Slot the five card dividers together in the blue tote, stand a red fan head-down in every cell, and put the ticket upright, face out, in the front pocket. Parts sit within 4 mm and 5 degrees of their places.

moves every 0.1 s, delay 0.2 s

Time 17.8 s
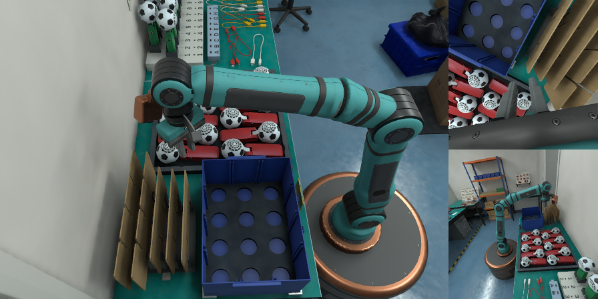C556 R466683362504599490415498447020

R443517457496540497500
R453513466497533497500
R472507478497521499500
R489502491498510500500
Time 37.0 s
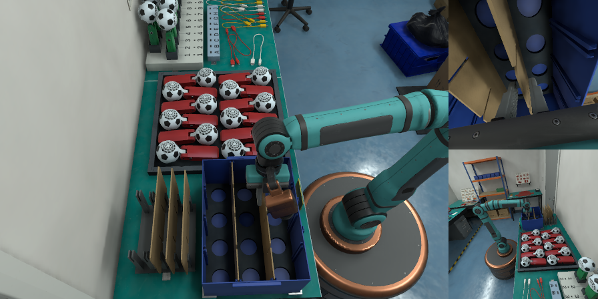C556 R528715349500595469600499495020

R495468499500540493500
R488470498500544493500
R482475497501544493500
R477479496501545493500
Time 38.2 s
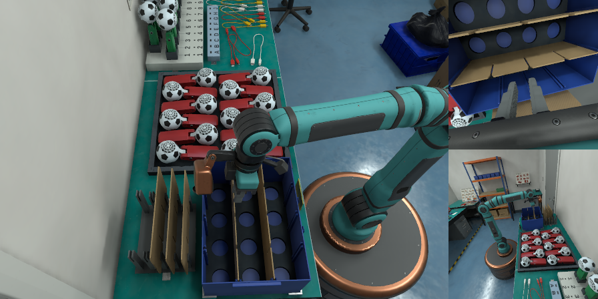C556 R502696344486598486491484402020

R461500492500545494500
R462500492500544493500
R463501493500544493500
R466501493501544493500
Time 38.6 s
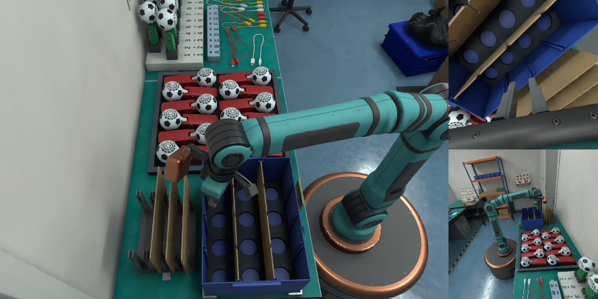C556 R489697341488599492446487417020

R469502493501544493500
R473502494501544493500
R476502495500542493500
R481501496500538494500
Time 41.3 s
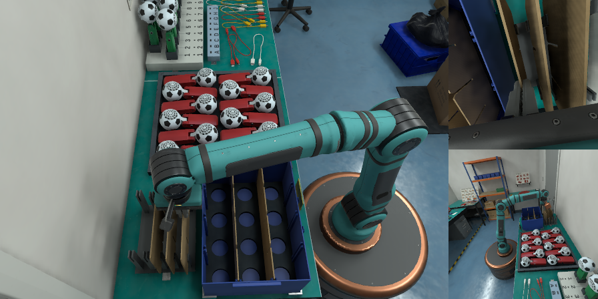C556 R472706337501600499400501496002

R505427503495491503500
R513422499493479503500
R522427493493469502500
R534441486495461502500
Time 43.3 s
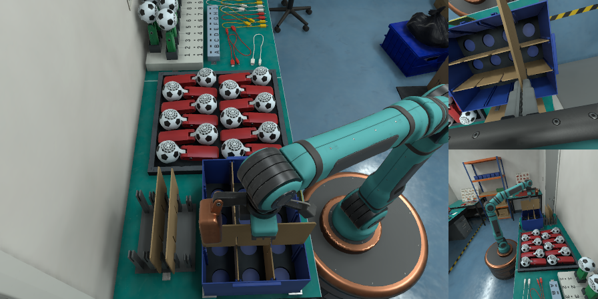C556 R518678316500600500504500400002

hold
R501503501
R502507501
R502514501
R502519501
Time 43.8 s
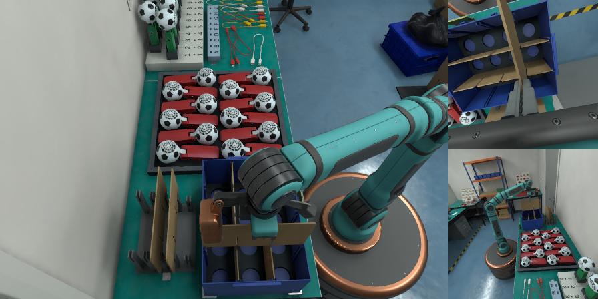C556 R519679316500600500504500400002

R501532501
R501544501
R501555501
R501559501
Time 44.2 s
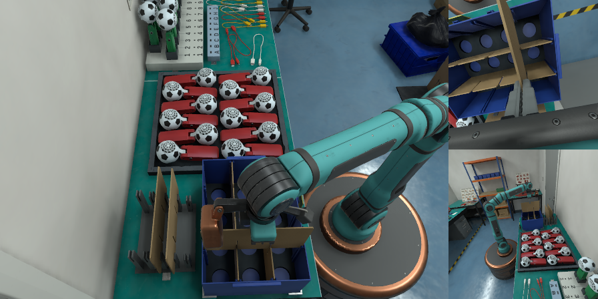C556 R519689316500600500504500400002

R502557501
R502552501
R501540501
R501527501
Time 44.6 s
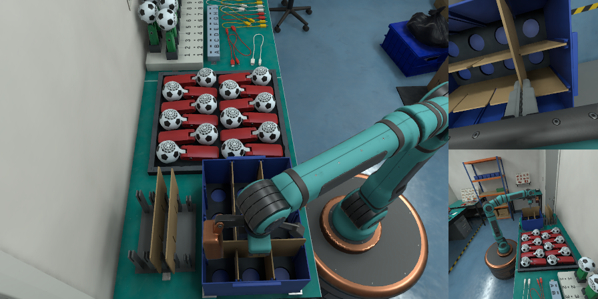C556 R519710316500600500504500400002

R501513501
R501504501
hold
hold
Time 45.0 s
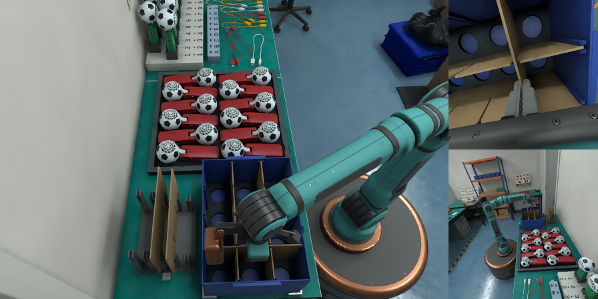C556 R519717316500600500504500400002

R501499501
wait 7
R501499501500500500518
hold
hold
hold
R501496500500502500500
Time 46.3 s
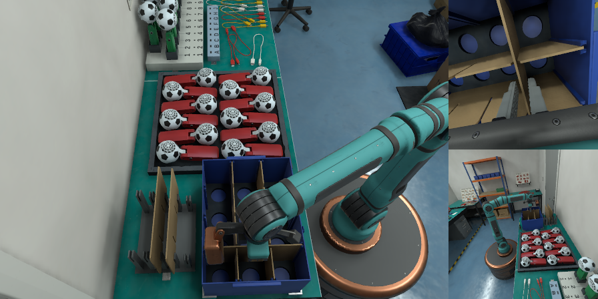C556 R519717316500600500504500400020

R502486500500508499500
R501475500499517499500
R496465503499527498500
R486463506500534498500
R471466511500539498500
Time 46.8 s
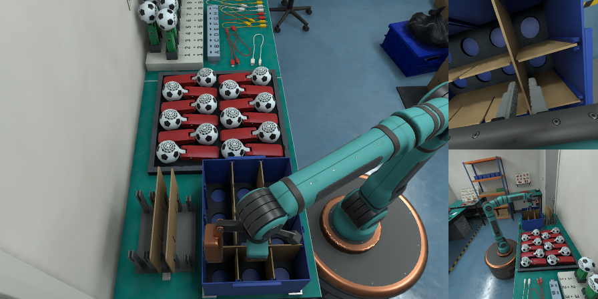C556 R519712316501600500491500400020

R457471516501542499500
R445477522501544500500
R437482525501544500500
R431487527501544501500
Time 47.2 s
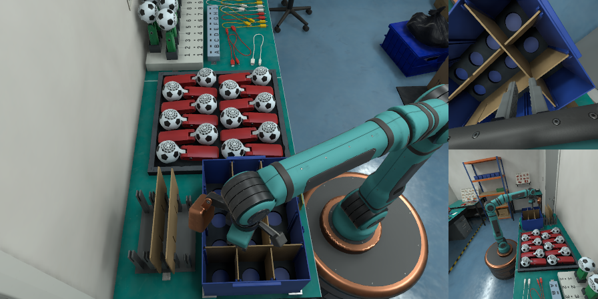C556 R508701320503600499446500416020

R429490528502543501500
R431493527502541501500
R436495525502538501500
R445497522502533501500
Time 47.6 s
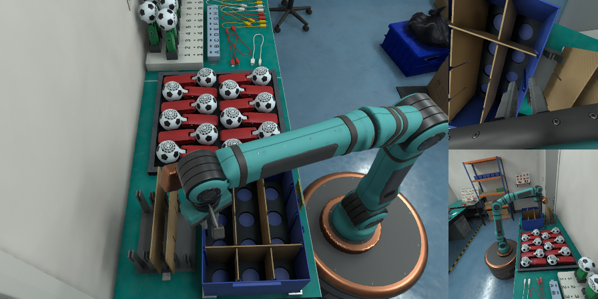C556 R483696329502600499410501456020

R457498518501526501500
R475498511501515501500
R490498505
hold
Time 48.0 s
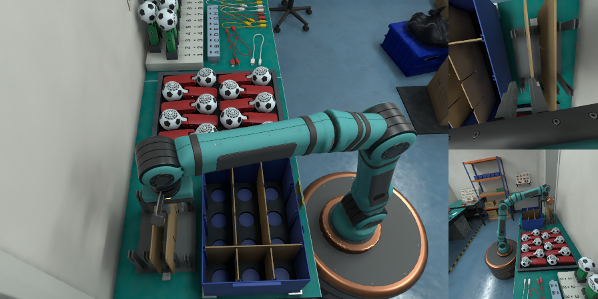C556 R464696336501600500400501493020

R501499501500500501500
hold
hold
hold
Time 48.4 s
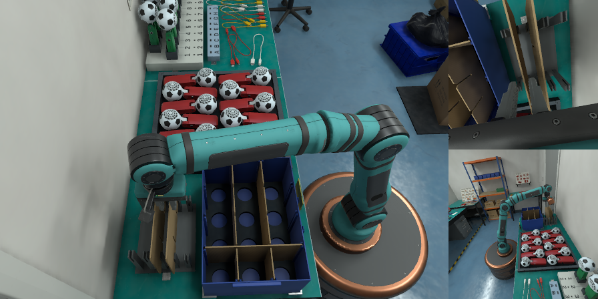C556 R463695336500600500400500496020

R501509501
R501519500
R501527500
R501525501
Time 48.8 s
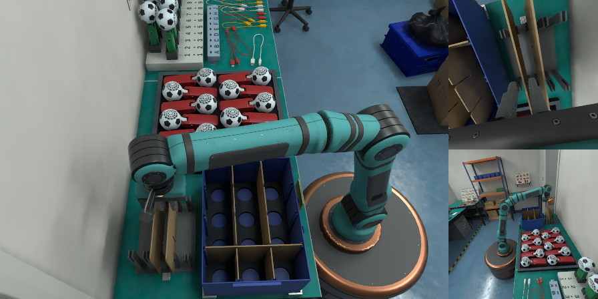C556 R463700336500600500400500496020

R501517501
hold
hold
hold
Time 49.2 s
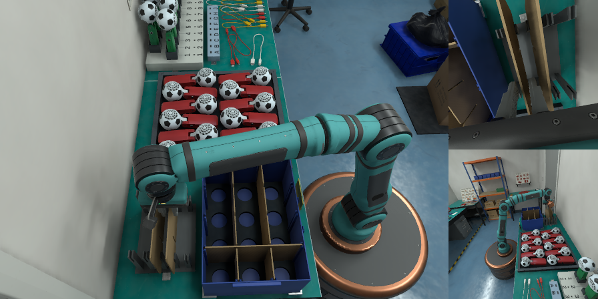C556 R463706336500600500400500496020

R501499501500500500480
hold
hold
hold
hold
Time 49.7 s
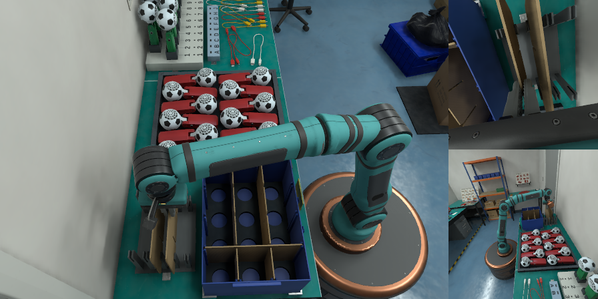C556 R463706336500600500400500496002

hold
R501481501500501500500
R502463502
R503444502499497501500
R506440502498490503500
R514441502497479503500
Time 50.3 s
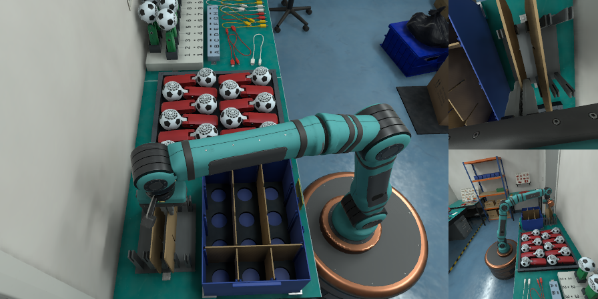C556 R463698336500600500400500497002

R524447502496468503500
R537456502497461503500
R546466502498457502500
R556479502499456502500
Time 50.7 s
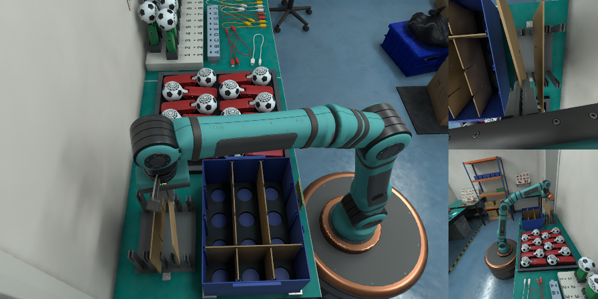C556 R470677337497600496407496463002

R561489502500456501500
R566498502501457500500
R567503502503457500500
R564509503504457500500
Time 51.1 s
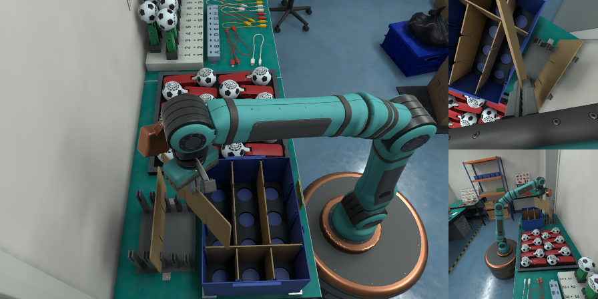C556 R490672337498600494440494421002

R560511503504458501500
R551512503503462500500
R542510502502469500500
R525506502502481499500
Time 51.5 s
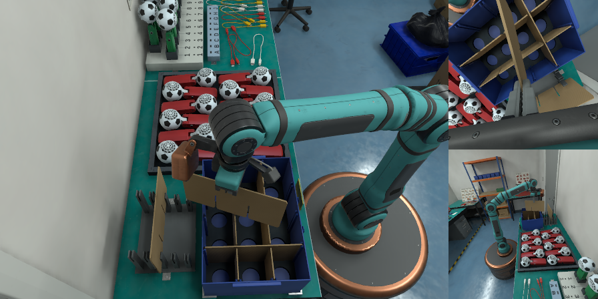C556 R512676338499600499487499401002

R512502501501491500500
hold
hold
hold
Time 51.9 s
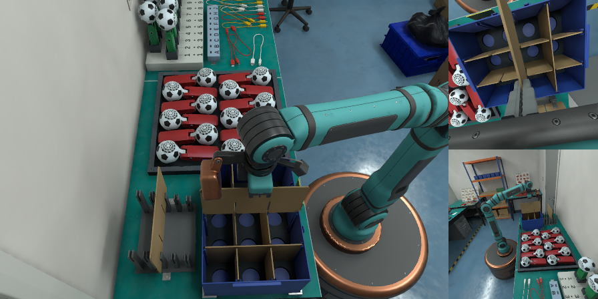C556 R518678339500600500504500400002

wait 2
R501503500
R502508500
R502514500
R502519500
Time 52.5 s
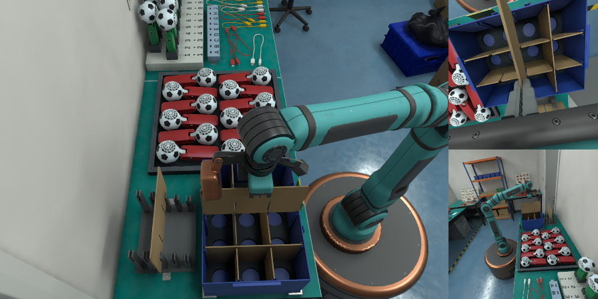C556 R518678339500600500504500400002

R501531501
R501543501
R501555501
R501560500
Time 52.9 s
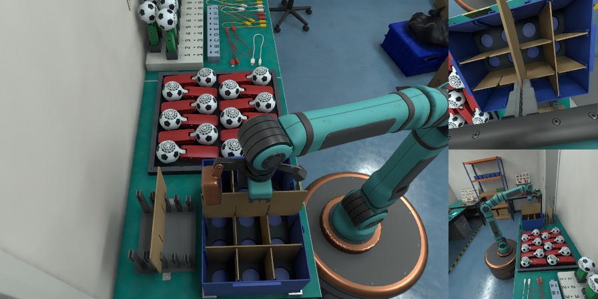C556 R518689339500600500504500400002

R501559500
R501553501
R501540501
R502527501
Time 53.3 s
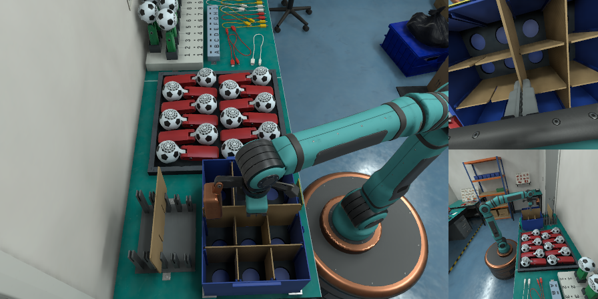C556 R518708338500600500504500400002

R501514500
hold
hold
R501499500
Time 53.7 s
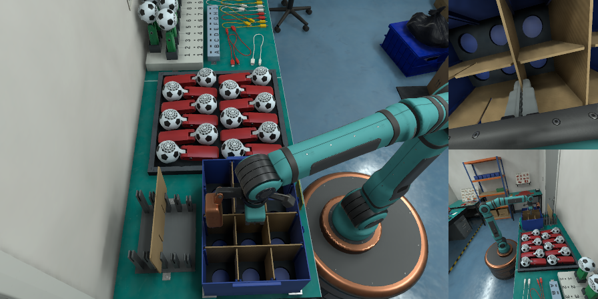C556 R518717339500600500504500400002

hold
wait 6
R501499501500500500518
hold
hold
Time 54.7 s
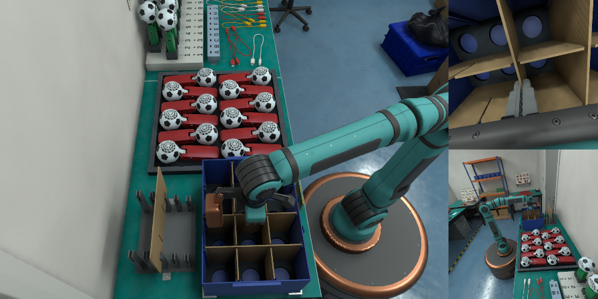C556 R518717339500600500504500400012

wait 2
R502491500500505500500
R502480500500513499500
R498469500500523498500
R490463500500531497500
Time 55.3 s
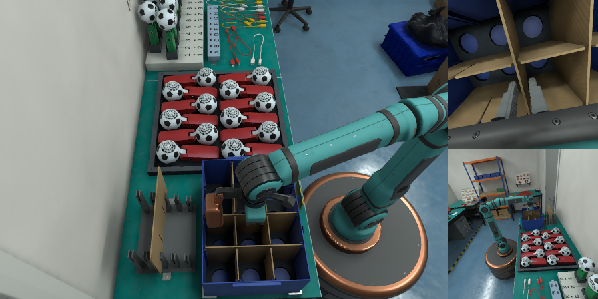C556 R518716339500600500501500400020

R474463499501537497500
R458465499501541498500
R441471498501543499500
R430477498501543500500
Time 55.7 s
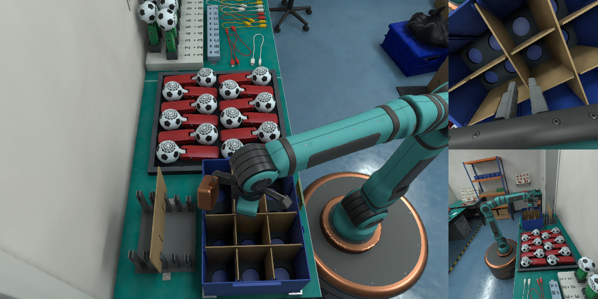C556 R511702338503600500458501409020

R423482498501544501500
R420486498502544502500
R421489499502543502500
R423491499501540502500
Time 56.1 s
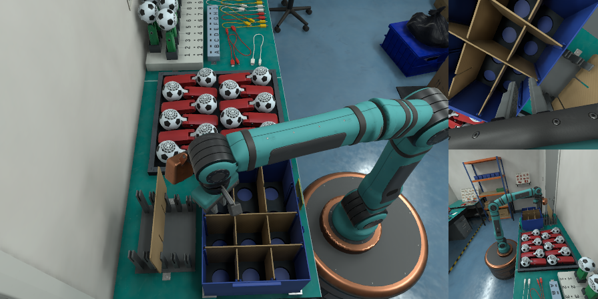C556 R485695337503600499417502444020

R431494499501535502500
R442496499500530502500
R460497500500521501500
R479498501500511501500
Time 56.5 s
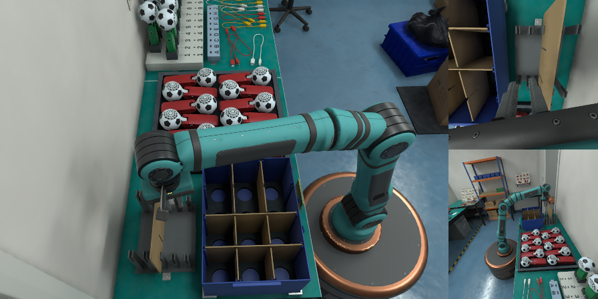C556 R462693336501600500402501482020

hold
hold
hold
hold
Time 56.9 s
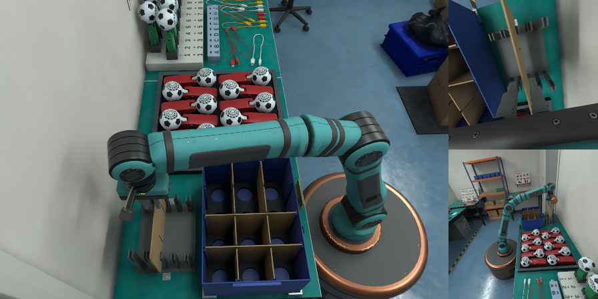C556 R454693336500600500400500496020

R501509501
R501519500
R501526500
R501525500
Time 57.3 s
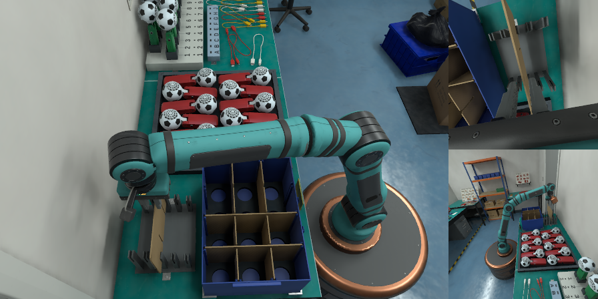C556 R454696336500600500400500496020

R501517501
hold
hold
hold
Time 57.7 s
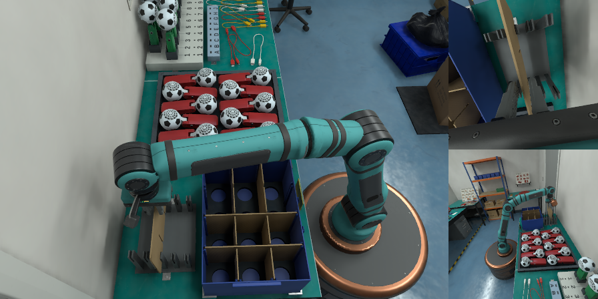C556 R454703336500600500400500496020

R501499501500500500480
hold
hold
hold
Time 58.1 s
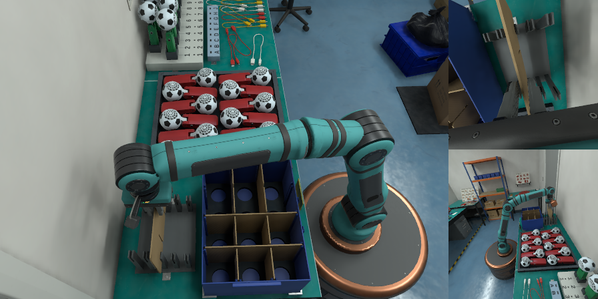C556 R454703336500600500400500496002

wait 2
R501483501500501500500
R501467501
R502451502499498501500
R505448504498491502500
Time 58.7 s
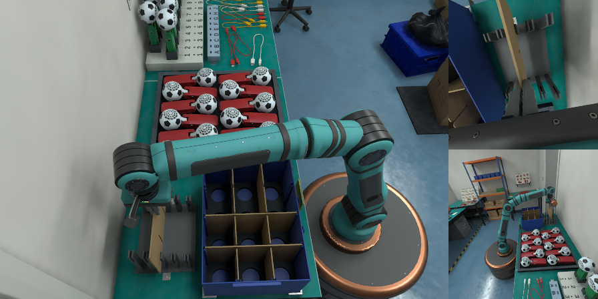C556 R454696336500600500400500496002

R515451509497480502500
R529456513496469502500
R545465519496461502500
R558472523497457502500
